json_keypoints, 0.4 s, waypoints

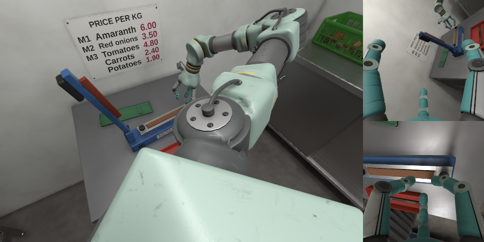R 209 -633 151, 19 11 -98, -92 -33 -21, 35, tips 0 -26 147, 22 13 146, -23 13 146. L 459 45 444, -9 -99 -7, -91 11 -41, 142, tips 0 82 147, 71 -41 147, -71 -41 147. Base. Head -73 51. Camera 47 -74 690, 19 -60 -77, -95 -30 0
{"right": {"points": [186.2, -646.6, 268.2, 234.0, -624.0, 157.0, 183.1, -642.5, 145.2], "thumb": [0.0, -25.8, 146.8], "index": [21.8, 12.5, 146.2], "middle": [-22.5, 13.1, 146.4]}, "left": {"points": [469.9, 164.1, 452.1, 385.4, 54.1, 410.6, 532.2, 35.7, 476.7], "thumb": [0.0, 82.0, 146.6], "index": [71.1, -41.1, 146.5], "middle": [-71.1, -41.0, 146.5]}, "base": [0.0, 0.0, 0.000], "head": [-1.267, 0.884]}

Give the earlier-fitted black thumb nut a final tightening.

{"right": {"points": [180.9, -668.9, 258.8, 202.3, -649.2, 139.2, 161.4, -686.6, 138.5], "index": [22.0, 12.7, 146.3], "middle": [-22.3, 13.9, 146.6]}, "left": {"points": [469.6, 163.9, 452.1, 385.1, 53.9, 410.6, 531.9, 35.6, 476.9]}}
